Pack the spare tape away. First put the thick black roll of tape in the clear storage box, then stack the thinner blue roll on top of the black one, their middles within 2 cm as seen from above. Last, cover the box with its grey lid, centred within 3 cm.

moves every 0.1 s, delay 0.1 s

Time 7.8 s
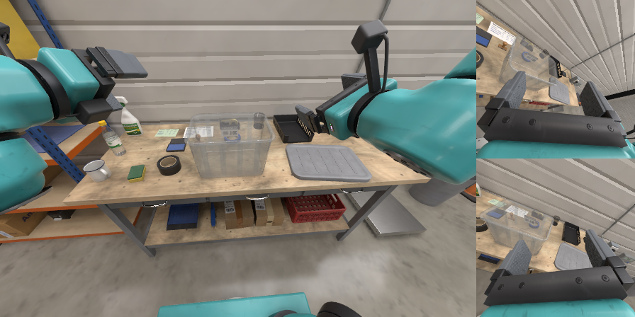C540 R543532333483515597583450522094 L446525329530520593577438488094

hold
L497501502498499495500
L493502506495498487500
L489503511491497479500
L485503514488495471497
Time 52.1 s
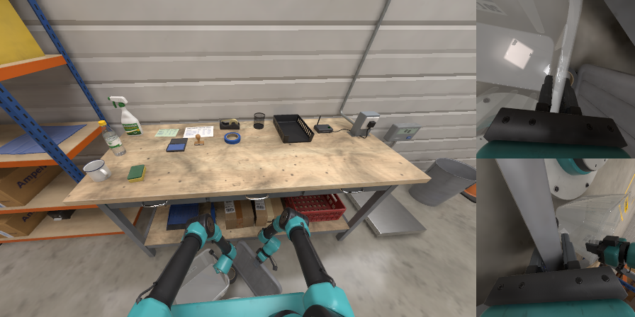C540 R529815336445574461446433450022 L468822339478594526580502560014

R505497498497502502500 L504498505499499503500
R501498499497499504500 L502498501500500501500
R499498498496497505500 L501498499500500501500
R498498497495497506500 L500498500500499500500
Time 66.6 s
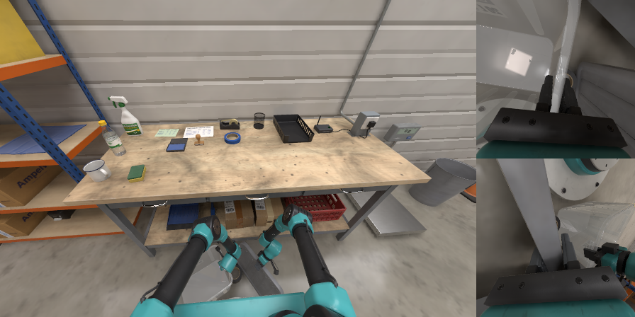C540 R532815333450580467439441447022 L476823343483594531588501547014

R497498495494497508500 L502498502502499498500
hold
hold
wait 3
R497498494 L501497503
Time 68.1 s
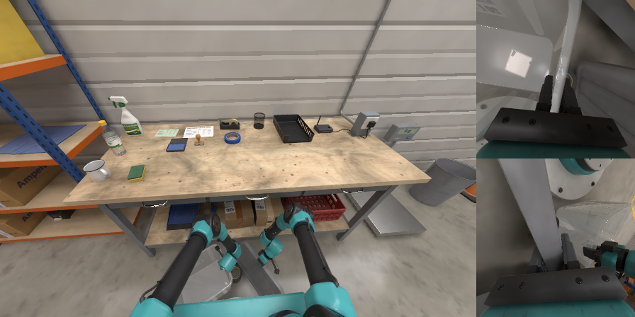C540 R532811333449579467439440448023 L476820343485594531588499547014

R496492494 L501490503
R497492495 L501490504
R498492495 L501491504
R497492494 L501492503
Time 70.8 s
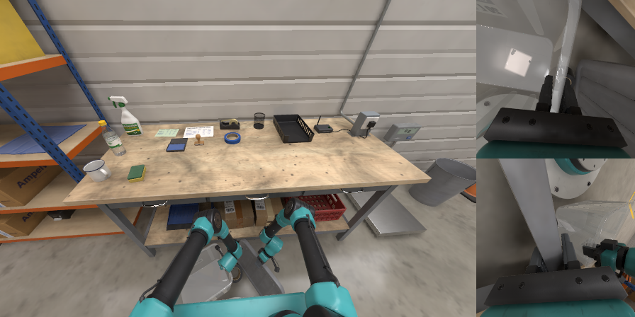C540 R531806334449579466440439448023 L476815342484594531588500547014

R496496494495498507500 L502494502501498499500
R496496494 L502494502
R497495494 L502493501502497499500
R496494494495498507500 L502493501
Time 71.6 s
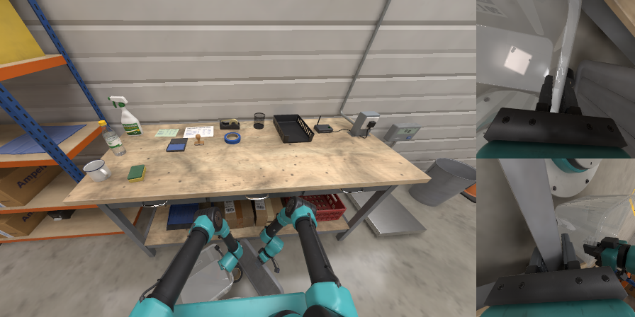C540 R531803333448579468438439451023 L476812341482593531586499551014

R496495494495497507500 L502493501501498499500
R496496495 L502493502
R497496495 L502494503
R497496495 L502495503
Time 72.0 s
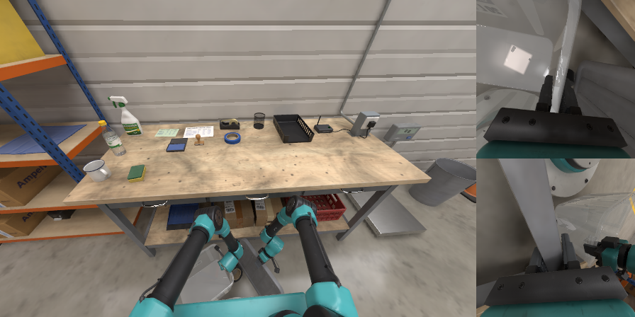C540 R531802333448579468438439451023 L476810340482593531585499552014

hold
R496497495 L502495502
L502496503
hold
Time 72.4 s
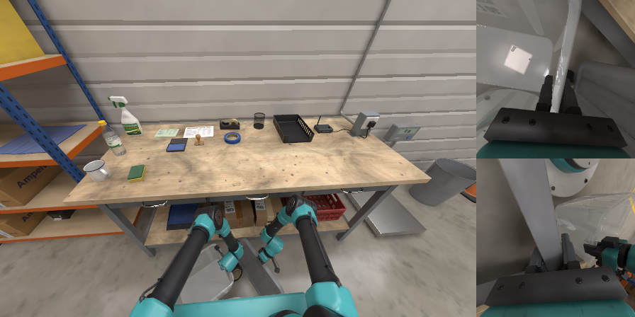C540 R531801333448579468438439451023 L477810340482593531585499552014

hold
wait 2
R497500495 L502498502
R497501494
R497502494 L503499501
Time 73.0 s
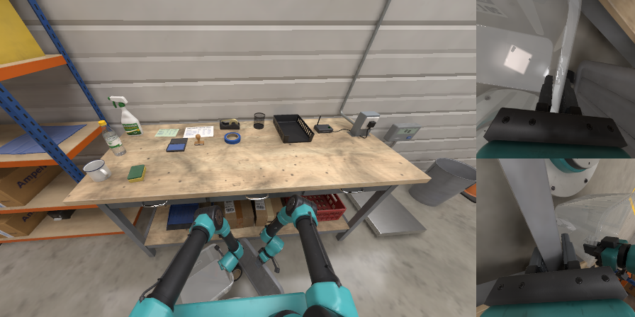C540 R531801333447579468438439451023 L477810340482593531585499552014

R497502494 L503500501
R497503493 L503501501
R497503493 L503501501
R496502493 L503500501
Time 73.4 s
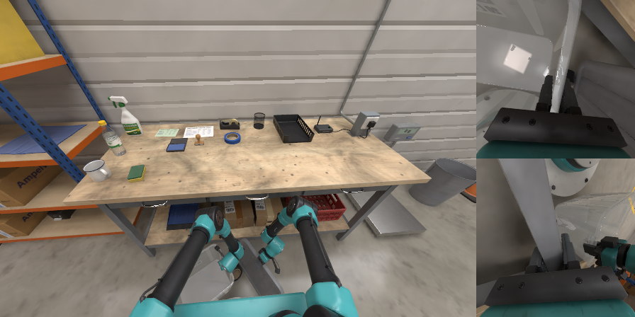C540 R531802333447579469438439450023 L477811340481593531585500552014

R496502494 L503500501
R496501494
hold
hold
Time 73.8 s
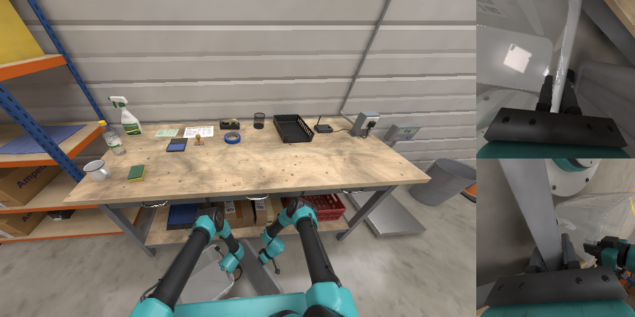C540 R531803332446579470438439450023 L477812340481593531585500553014

hold
hold
R496498494 L502497502
R496497494 L502496502
R496497494 L502496502
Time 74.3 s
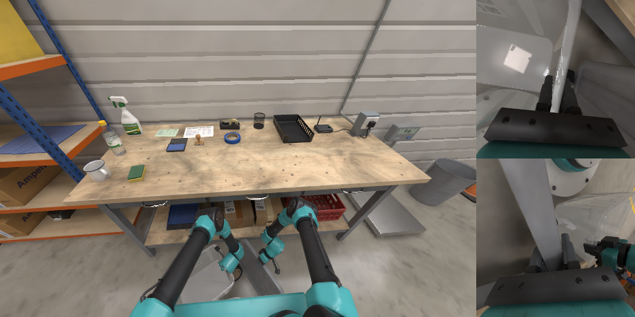C540 R531803332447579469438439451023 L477811340481593531585500553014

R496497495 L502496502
R496496495 L502495503
R496496495 L502494503
R496496495 L501495503
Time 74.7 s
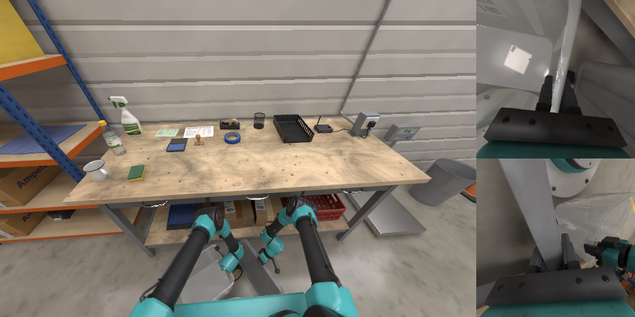C540 R531802332448579469437439451023 L477811340482593531585499552014

L501496503
R496497495
L502495503
hold
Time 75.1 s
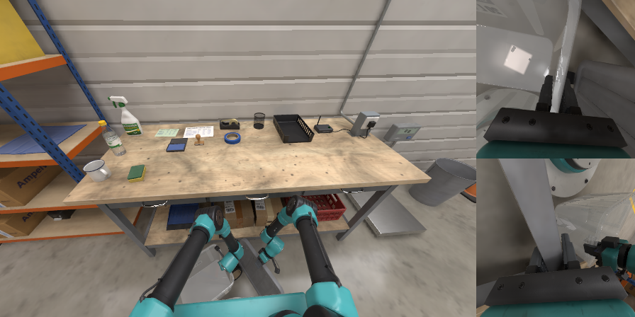C540 R531801332448579469438439451023 L477810340482593531585499552014

hold
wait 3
R497499495 L501499503
R497501495 L501500503
R496503495 L502501503
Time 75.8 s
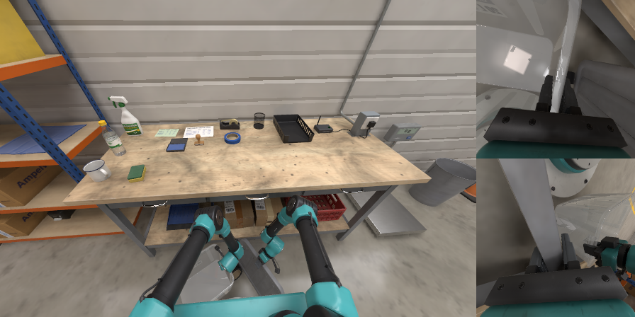C540 R531801332447579468438439451023 L477810340482593530585500552014

R496505495 L502502503
R497505495 L502503503
R496505494 L503503502
R496505494 L503502502
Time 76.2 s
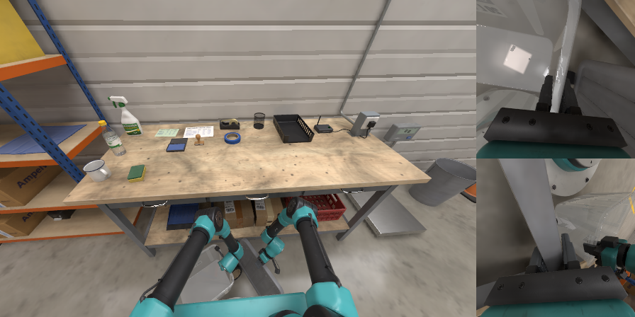C540 R531803333446579469439439450023 L477812340481593531585500552014

R496503494
L502499503
L502498502
L502497502
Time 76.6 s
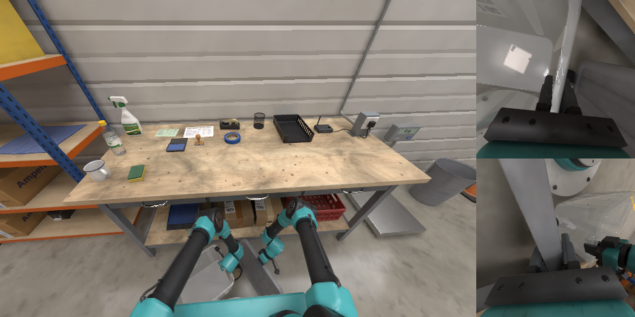C540 R531805333447579470438439451023 L477813340481593531585499553014

R496497494 L502495502
R496496495
R496496495 L502494503
R496496495 L501494504
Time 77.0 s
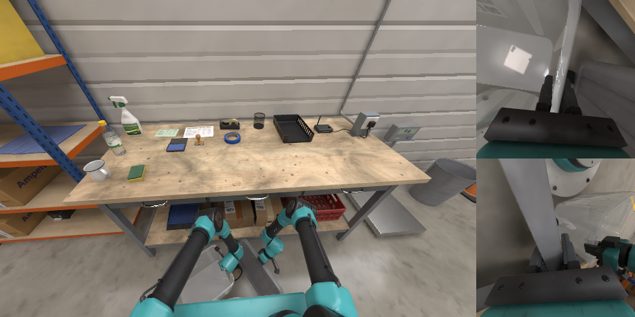C540 R531804333447579469437439451023 L477813340482594530585499553014

R496496495 L501495504
R496496495 L501496503
R496497495 L502496503
hold
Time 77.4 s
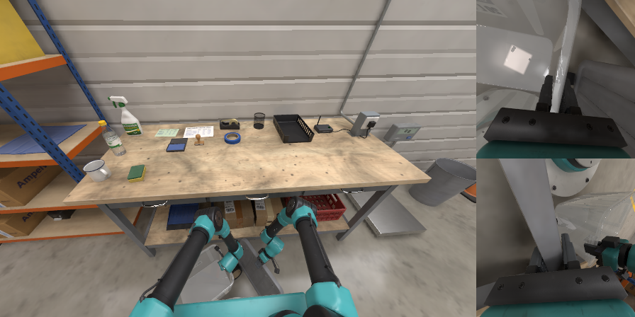C540 R531803333447579469437439451023 L477812340482593531585499553014

hold
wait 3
R496498495 L502496503
R496497495
R496496495 L501495503
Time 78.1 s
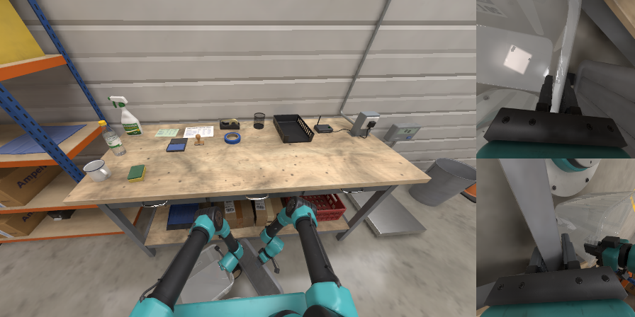C540 R531802333447579469437439451023 L477811340482593530585499553014

L501495503
R496497496 L501495504
hold
R496498496 L501496504
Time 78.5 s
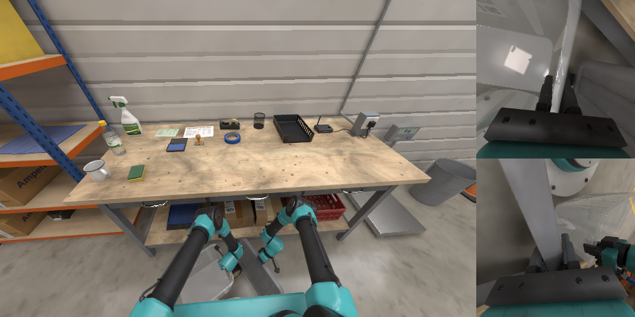C540 R531801333447579469438439451023 L476811341482594531585499552014

R496499496
hold
hold
hold
hold
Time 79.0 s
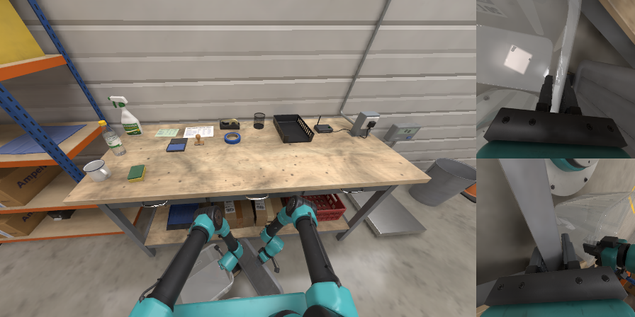C540 R530801333447579469438439451023 L476810341482593531585499553014

hold
R498500497496496505500 L501497503500500501500
R499501498496497505500 L501497502499500502500
R500502499497498504500 L500497501498500504500
R501502499497498503500 L500498500497500505500
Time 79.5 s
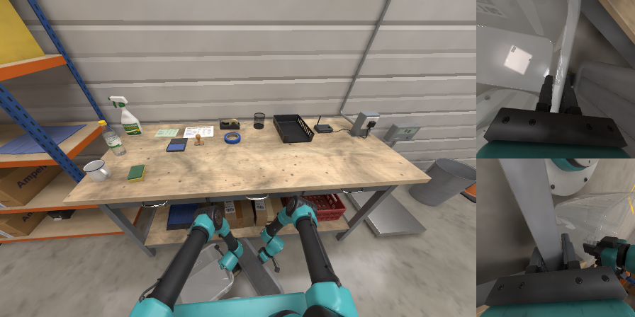C540 R531802334446578468439438451023 L476810341481593530585501553014

R502503500498498501500 L499499500497500506500
R504505501499499500500 L498500499496500507500
R504509502499500499500 L497502498496499507500
R505512502499501499500 L496505497496498507500
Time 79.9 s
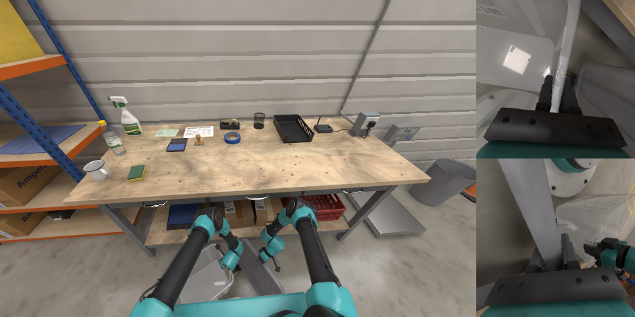C540 R532804334446578467440437451022 L476811341477593527585506553015

R505514502 L494507497496498506500
R505514502499501500500 L494507497496498505500
R504514500497501501500 L494507498497498505500
R505513501497501502500 L496507498498498504500
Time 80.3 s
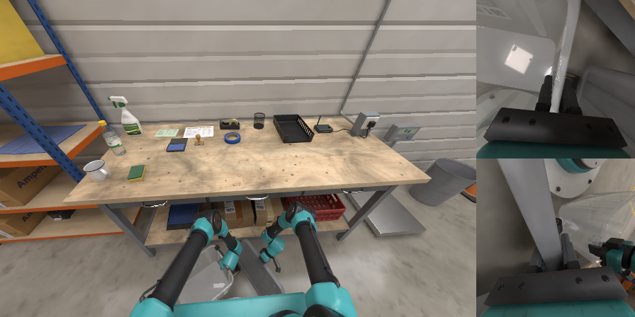C540 R534810335446577466439437453022 L474816341474593525583508556015

R506513501498500503500 L497507498498498504500
R506513502498500503500 L498506498498498503500
R504512501497500503500 L499505499499498502500
R503509500497500503500 L500504500499499501500
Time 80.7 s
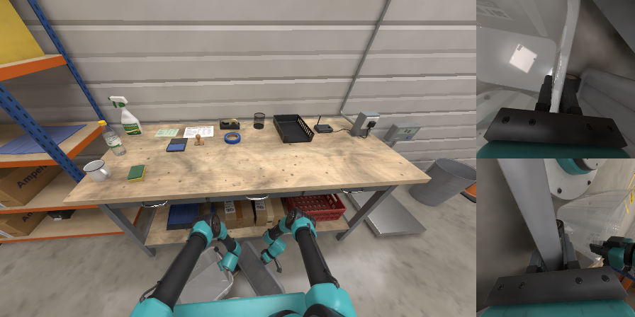C540 R536817335443573462442431456022 L474820341475593526581505559016

R500505499498500503500 L501502499499500501500
R499502499498500503500 L501500499500500500500
R498500499498499504500 L501499500501500499500
R498499499498499505500 L500498500501500498500
